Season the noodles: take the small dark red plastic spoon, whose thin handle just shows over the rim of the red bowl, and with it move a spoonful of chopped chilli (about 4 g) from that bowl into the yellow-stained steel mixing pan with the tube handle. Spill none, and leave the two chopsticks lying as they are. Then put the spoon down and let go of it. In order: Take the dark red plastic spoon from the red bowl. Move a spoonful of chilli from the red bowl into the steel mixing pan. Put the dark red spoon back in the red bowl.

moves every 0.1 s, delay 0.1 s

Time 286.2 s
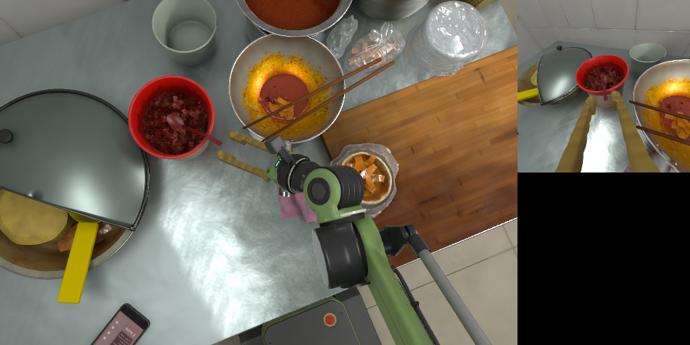C582 R486711291431560541551500586029e557590155

R514473491
R507486495
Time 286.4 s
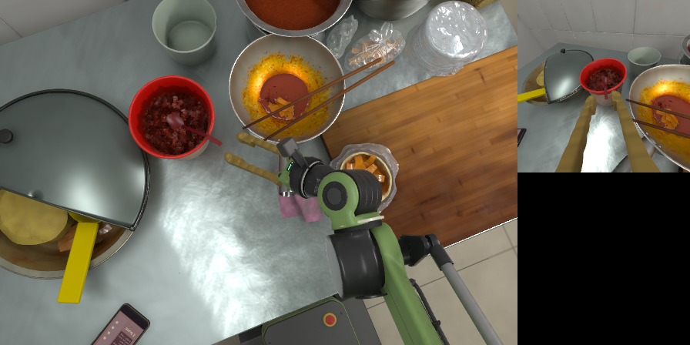C582 R490704289432561541551500586029e560588147

R503494498
hold
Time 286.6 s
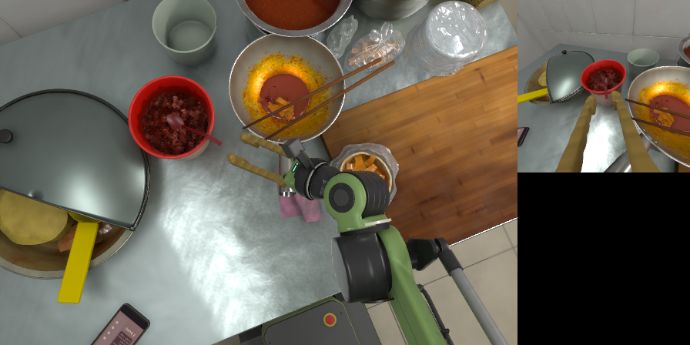C582 R492702288432560541551500586029e561587144

hold
hold
